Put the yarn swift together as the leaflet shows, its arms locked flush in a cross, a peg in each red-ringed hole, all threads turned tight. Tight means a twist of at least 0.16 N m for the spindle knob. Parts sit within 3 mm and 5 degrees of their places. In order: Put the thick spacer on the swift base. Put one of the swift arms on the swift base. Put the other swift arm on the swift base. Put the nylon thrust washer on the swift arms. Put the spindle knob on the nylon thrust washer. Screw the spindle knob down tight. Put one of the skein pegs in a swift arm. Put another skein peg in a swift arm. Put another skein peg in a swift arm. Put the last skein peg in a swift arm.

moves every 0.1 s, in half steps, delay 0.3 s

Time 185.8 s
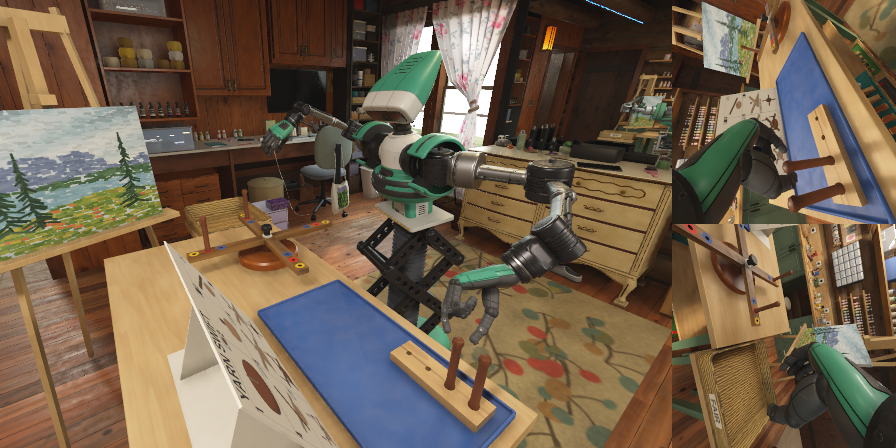C523 R435564602454587519462499408053t515513624i521580626m504581625r488581622l473583609e524550669 L557599364470584455583500444017t515476624i515430625m506457574r490460566l478461559e632552441

Lt500502501m500500501l500500501
Lt500503501
hold
Lt500496500i500505500
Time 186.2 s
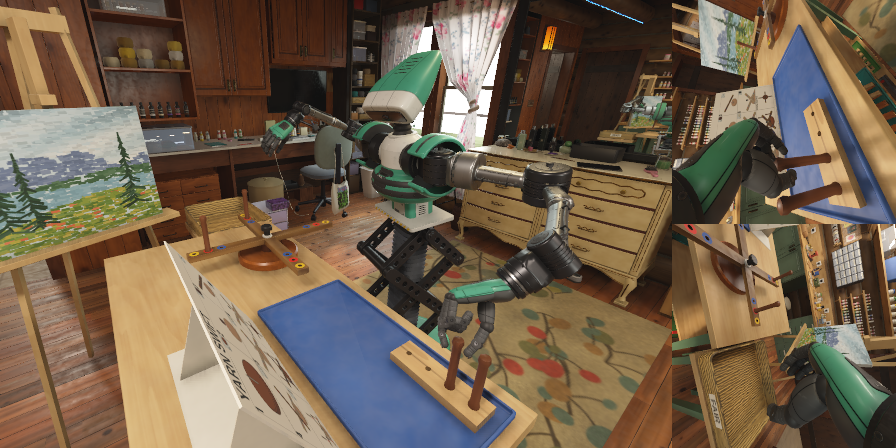C523 R435564602454587519462499408053t515513624i521580626m504581625r488581622l473583609e524550669 L555604362470584455583500444014t515474624i515432625m506457573r490460565l479461559e629553439

Lt500490500i501510500
Lt500497499i500505499
Lt501492498i501508498m500500499r500500499l500500499
Lt500496500i500505500m500500501r500500501l501500500
Lt500498501i500503501r500500501l501500500
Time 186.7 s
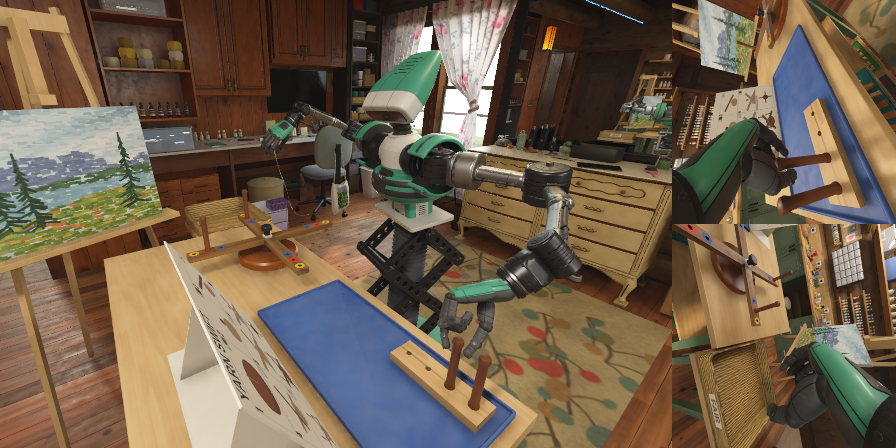C523 R435564602454587519462499408053t515513624i521580626m504581625r488581622l473583609e524550669 L555603362470584455583500444008t515470625i515437626m506456574r490460566l479461560e629553439

Lt500501500i500501499m499500500r500500501
Lt501496498i501505497m500500497r500500497l500500498
Lt501494497i501506497
Lt501491497i501507498m500500497r500500497l500500497
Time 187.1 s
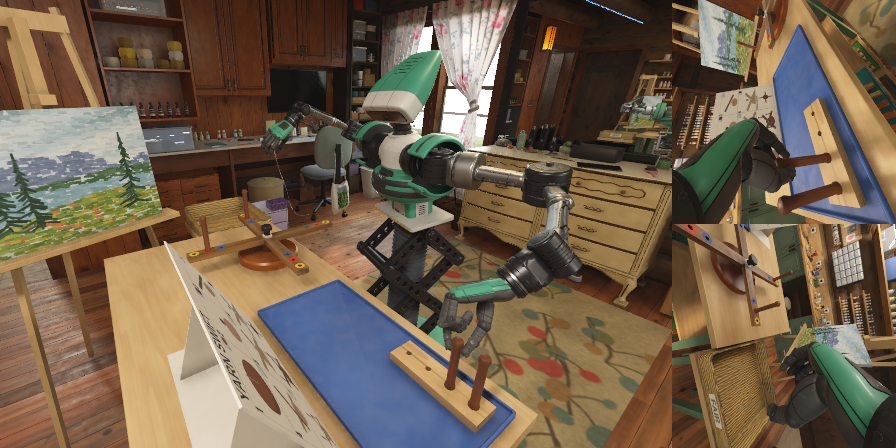C523 R435564602454587519462499408053t515513624i521580626m504581625r488581622l473583609e524550669 L555603362470584455583500444005t515468625i515440626m506456575r490460566l479461559e629553439

Lm500500497r500500497l501500497
Lm500500497r500500497
Lm500500497r500500497l501499498
L500500500m500500497r500500497l500500498
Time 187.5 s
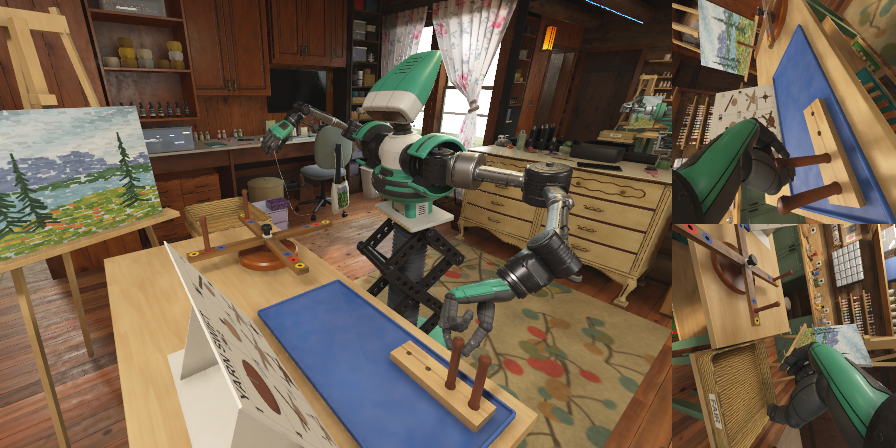C523 R435564602454587519462499408053t515513624i521580626m504581625r488581622l473583609e524550669 L555603362470584455583500444004t515467624i516441625m506456571r490460563l479461557e629553439

L500490500
L500478500m500500497r500499497l500500498
L500466504500502500500
L494458512500506500500m500500497l500499498
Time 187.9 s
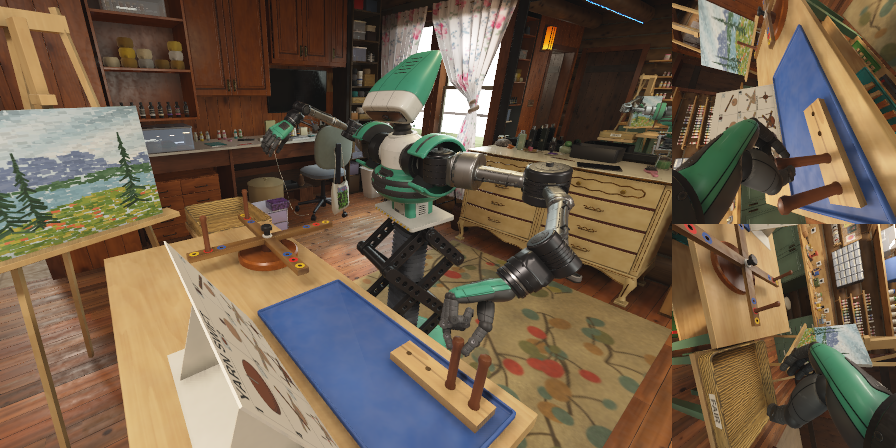C523 R435564602454587519462499408053t515513624i521580626m504581625r488581622l473583609e524550669 L555603362470584455583500444004t515467624i516441625m506456568r490460560l479460554e629553439

L479458539500516500500
L464466567500526500500m500499498r499499499l500499499
L454478585500530500500
L450488591500532500500
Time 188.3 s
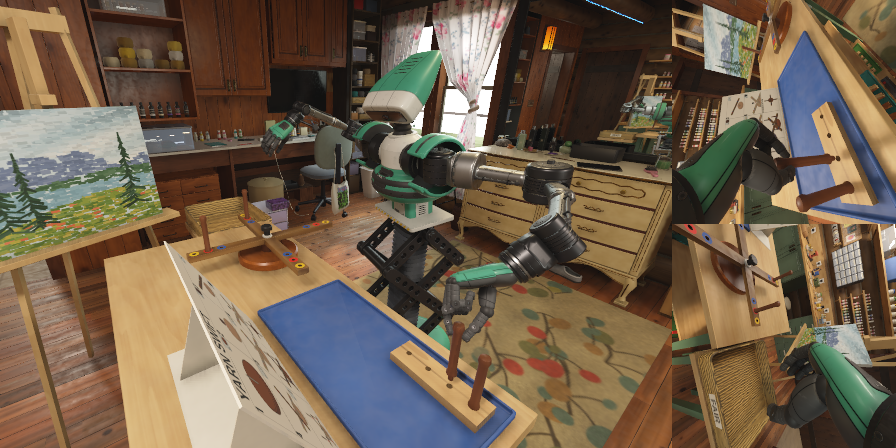C523 R435564602454587519462499408053t515513624i521580626m504581625r488581622l473583609e524550669 L554595364468584456581500442004t515467624i516441625m506456565r490459557l479460552e629552439

L446494593502532500500m500500499r500499499l500499500
L446496593502532500500
L448498593502532500500
L448500593500534502500
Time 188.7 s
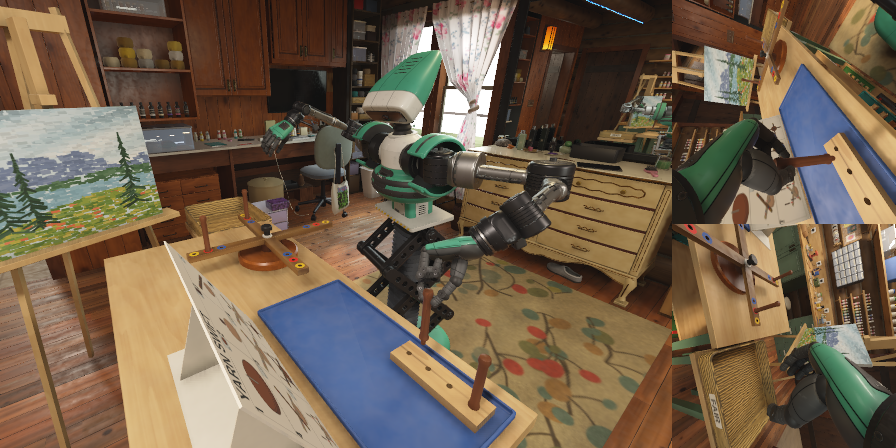C523 R435564602454587519462499408053t515513624i521580626m504581625r488581622l473583609e524550669 L545590382460584463566499425004t515467623i516441625m506455563r490458557l478459551e632552442

L448500593500534502500
L448498593502532500500
L448498593502532500500
L450498595502532500500
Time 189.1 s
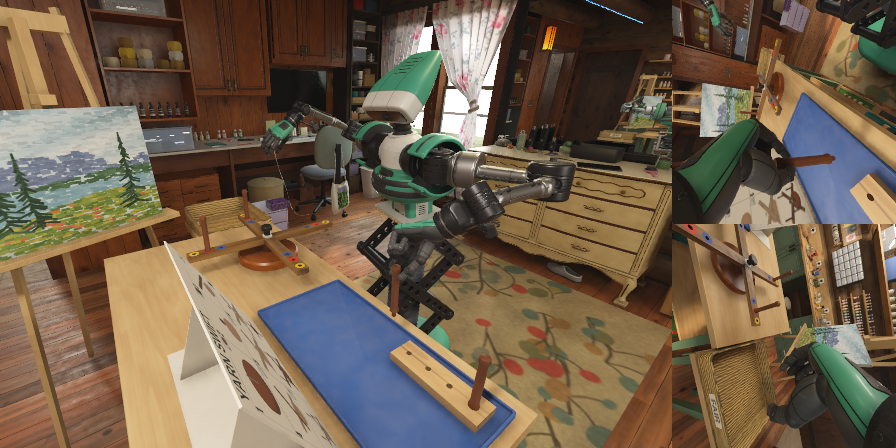C523 R435564602454587519462499408053t515513624i521580626m504581625r488581622l473583609e524550669 L534590403452584473547499412004t515467623i516441625m506455563r490458556l478458551e632552442

L450496595500530500500
L452494595500530500500
L452494595502530502500
L452494595502530502500
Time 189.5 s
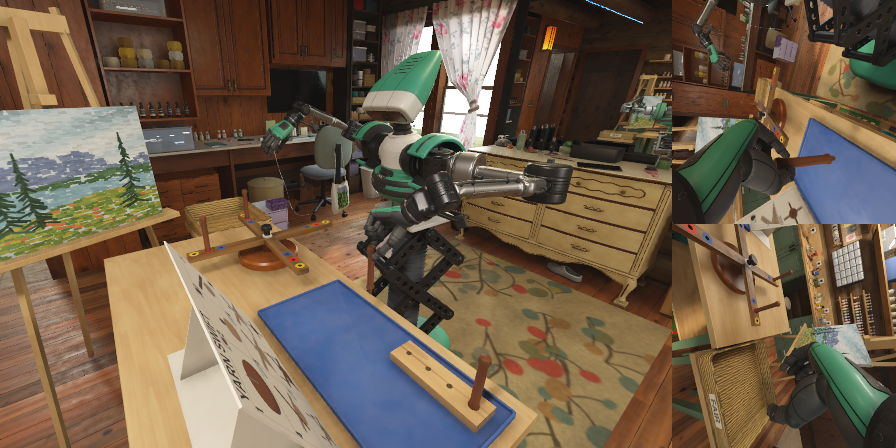C523 R435564602454587519462499408053t515513624i521580626m504581625r488581622l473583609e524550669 L523589423448584486525499403004t515467623i516441625m506455563r490458556l478458551e628552438

L452492595500528500500
L452490597500528500500
L454490597502526500500
L456490597502526500500
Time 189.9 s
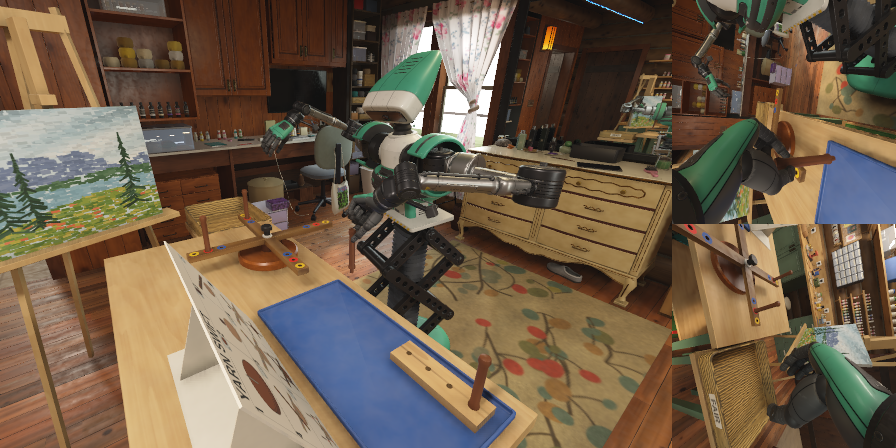C523 R435564602454587519462499408053t515513624i521580626m504581625r488581622l473583609e524550669 L513587444446584497504499400004t515467623i516441625m506455563r490458556l478458551e620553433

L458488599500524502500
L458488599500524502500
L460488599500522500500
L460486601502520500500e404502486
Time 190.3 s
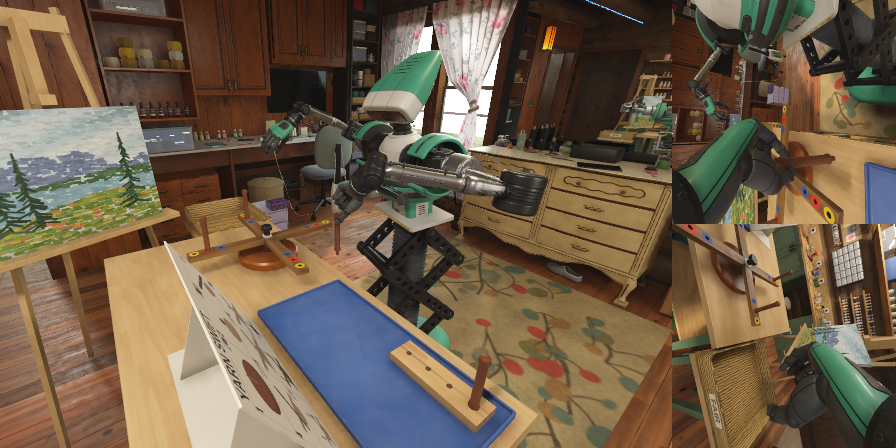C523 R435564602454587519462499408053t515513624i521580626m504581625r488581622l473583609e524550669 L504584465447584508485499401004t515467623i516441625m506455563r490458556l478458551e605554426

L462486601502518502500e404498494
L464488601500516502500e400494502
L464490601500516500500e394492510
L466494601500514500500
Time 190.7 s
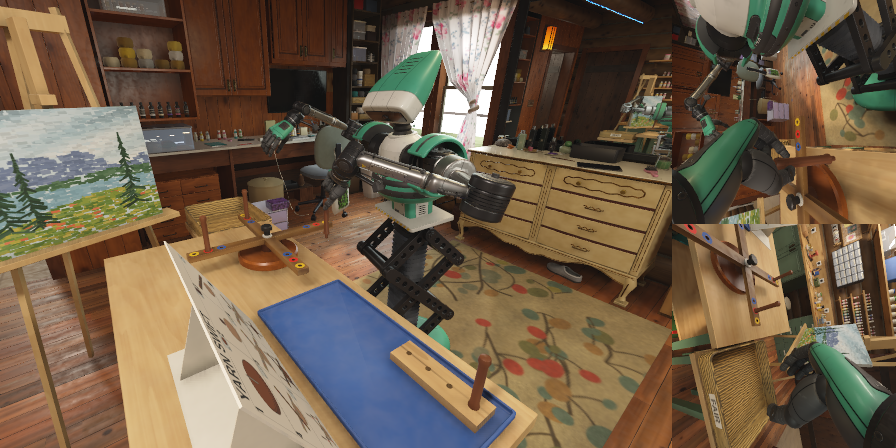C523 R435564602454587519462499408053t515513624i521580626m504581625r488581622l473583609e524550669 L496581487448584516469499405004t515467623i516441625m506455563r490458556l478458551e586556422

L470502599502512502500
L474510593502508502500
L484520566500506502500
L491528538e470498513
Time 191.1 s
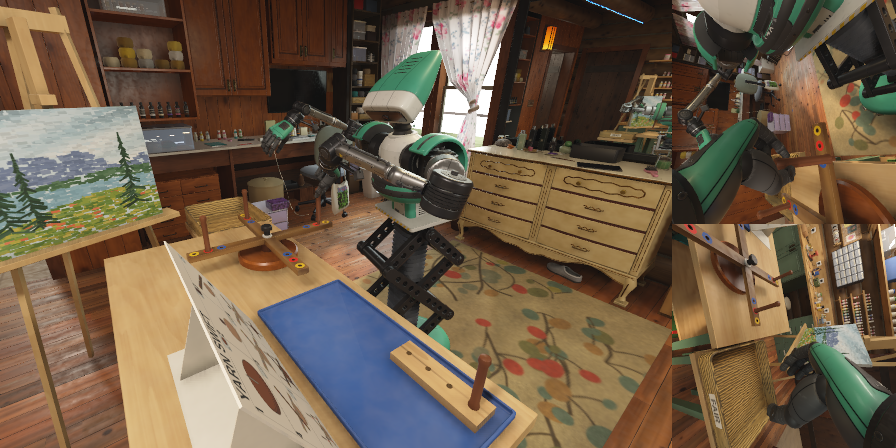C523 R435564602454587519462499408053t515513624i521580626m504581625r488581622l473583609e524550669 L489579509451584521459499409004t515467623i516441625m506455563r490458556l478458551e564555424

L496522514
L500508502502500500500
hold
hold
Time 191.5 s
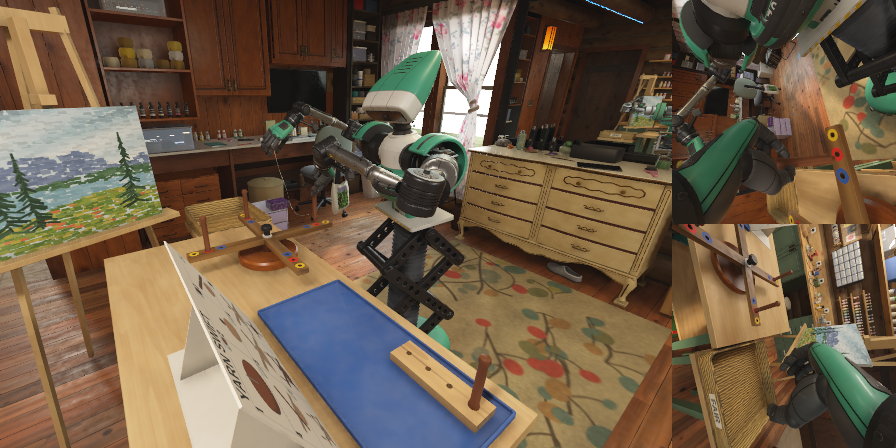C523 R435564602454587519462499408053t515513624i521580626m504581625r488581622l473583609e524550669 L486583521451584523456499410004t515467623i516441625m506455563r490458556l478458551e550556429

L504508502
L510510504
L508508504
hold
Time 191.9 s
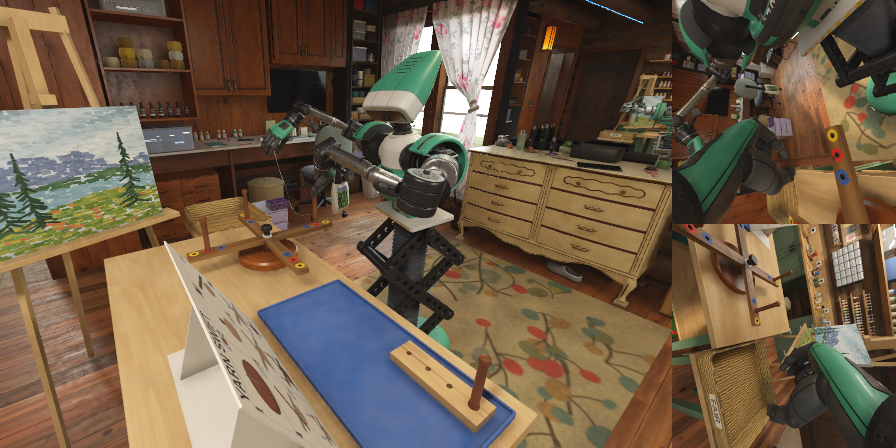C523 R435564602454587519462499408053t515513624i521580626m504581625r488581622l473583609e524550669 L486584521451584523456499410004t515467623i516441625m506455563r490458556l478458551e550556429

hold
hold
L500508500
L500514500
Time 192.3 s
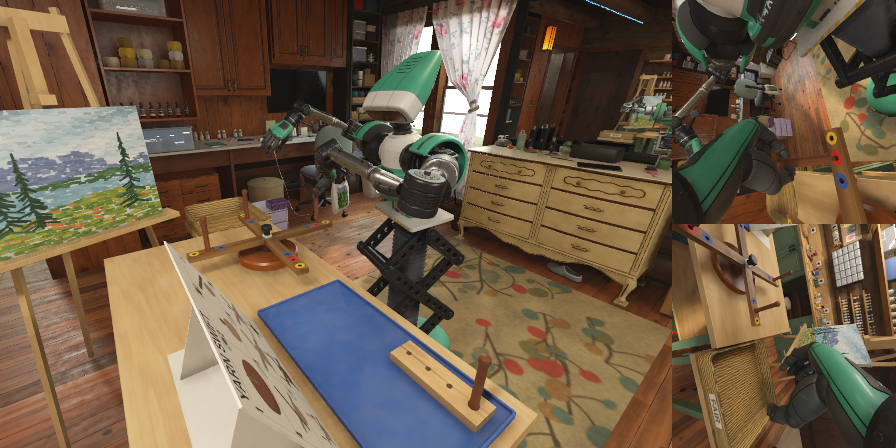C523 R435564602454587519462499408053t515513624i521580626m504581625r488581622l473583609e524550669 L487585522451584523456499410004t515467623i516441625m506455563r490458556l478458551e551556429

L500518500
L500516500
L502510500
hold
hold
